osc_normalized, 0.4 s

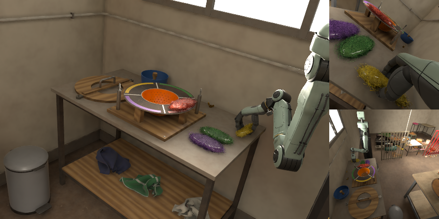R 372 -273 21, 1 0 -100, 100 2 1, 42, tips 20 25 148, 27 86 150, 6 86 149, -16 82 146. Base. Camera -39 1146 777, 49 -75 -45, -79 -60 13

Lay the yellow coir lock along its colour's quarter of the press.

[0.238, 0.082, 0.429, 0.000, -0.040, -0.002, 0.19, 0.000, -0.012, 0.006, 0.000, 0.020, 0.000, 0.000, 0.018, 0.007, 0.000, 0.048, 0.000, 0.000, 0.000, 0.000]
